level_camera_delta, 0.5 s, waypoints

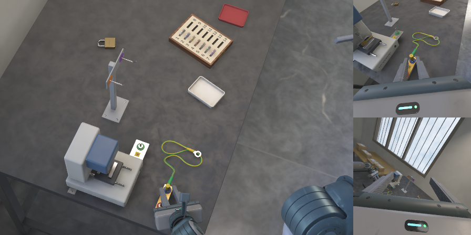R 492 1170 938, -97 7 -21, -23 -32 92, 128. L 95 1633 614, -16 66 73, 98 0 21, 26. Camera 1671, 6 88 47, 100 -7 0

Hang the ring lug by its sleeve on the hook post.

R500500500500500500500 L505456478501500501500
